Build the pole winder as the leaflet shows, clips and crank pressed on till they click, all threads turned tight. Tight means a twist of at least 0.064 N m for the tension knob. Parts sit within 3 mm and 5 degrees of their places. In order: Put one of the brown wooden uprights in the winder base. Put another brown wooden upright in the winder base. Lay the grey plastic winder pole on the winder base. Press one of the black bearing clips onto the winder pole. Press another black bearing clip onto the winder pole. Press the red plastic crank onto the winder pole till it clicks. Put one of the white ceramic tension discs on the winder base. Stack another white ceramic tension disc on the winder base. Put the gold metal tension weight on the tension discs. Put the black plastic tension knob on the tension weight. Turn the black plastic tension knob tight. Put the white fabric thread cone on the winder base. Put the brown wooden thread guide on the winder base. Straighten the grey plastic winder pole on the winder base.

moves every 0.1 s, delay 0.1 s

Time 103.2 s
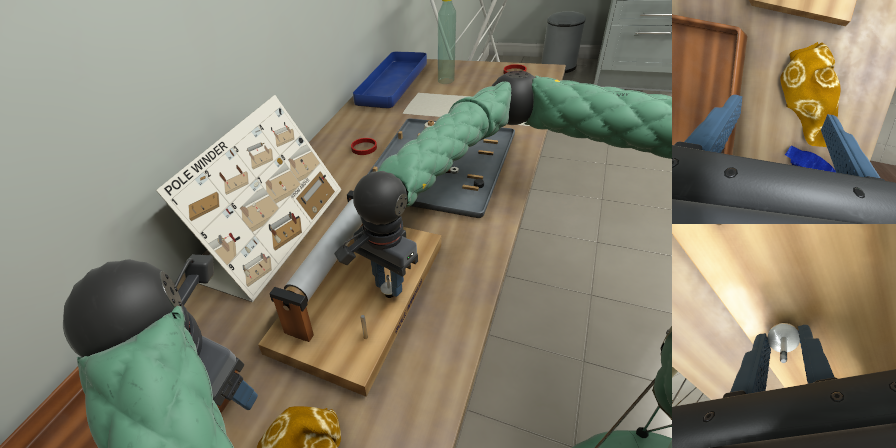C539 R503669404501600500427501568030e589624496 L448621327502596528587512452082e505624215

hold
hold
R501499500500500500530
hold
hold
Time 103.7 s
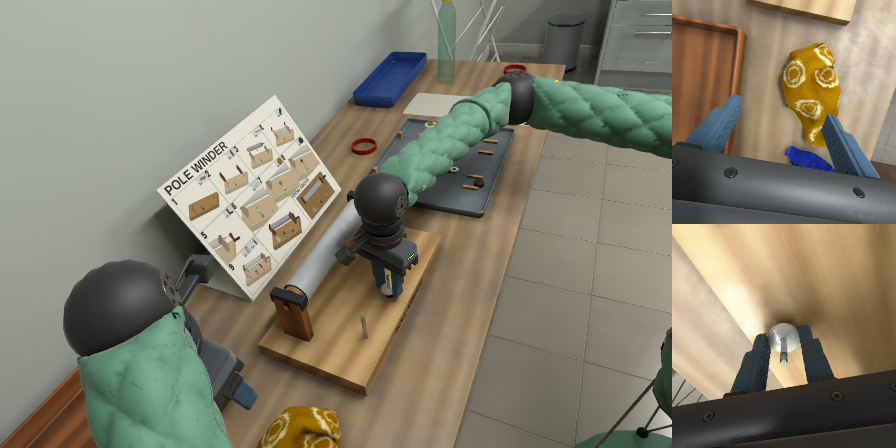C539 R504670404501600500427501568038e589624496 L448621327502596528587512452082e505624215

hold
hold
hold
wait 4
R501491500
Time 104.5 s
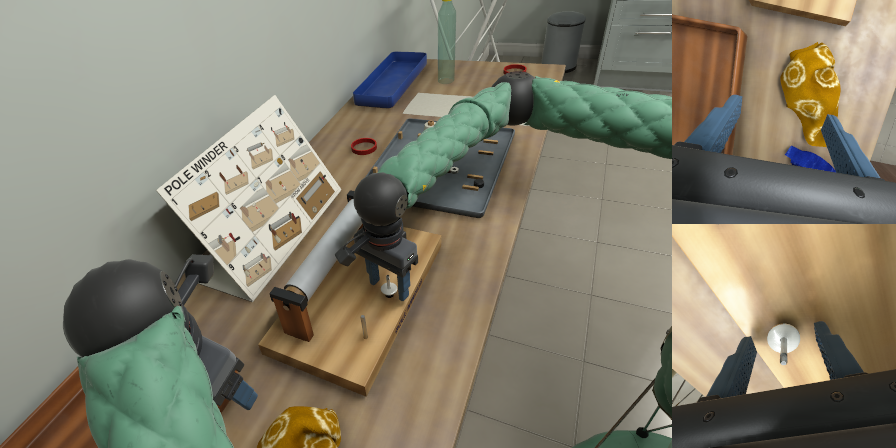C539 R503670404501600500427501568060e589624496 L448621327502596528587512452082e505624215

R501482500
R502470501
R504463505
R509469518500501500500
